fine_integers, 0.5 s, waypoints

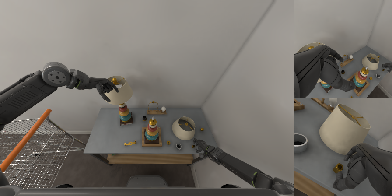R 363 -375 32, 0 19 -98, 100 -1 0, 21, tips 14 16 90, 14 63 92, 5 36 62, -8 34 55, -18 33 50. L 446 158 530, -28 -56 -78, -95 30 12, 40, tips 13 -3 105, 12 -75 106, 6 -36 62, -8 -34 55, -18 -33 50. Base. Head 0 48. Camera 132 0 858, 67 0 -74, 0 -100 0
36284,-37471,3218,-21341,-21119,-2048,2068,1352,1634,9029,1381,6291,9178,518,3634,6232,-835,3376,5544,-1814,3283,5029,44601,15829,52992,15212,-19859,3897,4001,1257,-309,10460,1244,-7530,10553,560,-3610,6195,-815,-3376,5524,-1811,-3290,4984,0,0,0,9,8361

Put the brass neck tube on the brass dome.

36883,-37071,618,-21286,-21132,-2085,2072,1361,1699,9029,1385,6307,9134,519,3685,6178,-840,3401,5542,-1793,3287,4943,44638,15753,53062,15206,-19859,3901,4027,1253,-319,10462,1249,-7517,10549,561,-3611,6205,-816,-3377,5537,-1798,-3290,4987,11,-85,1,11,8360
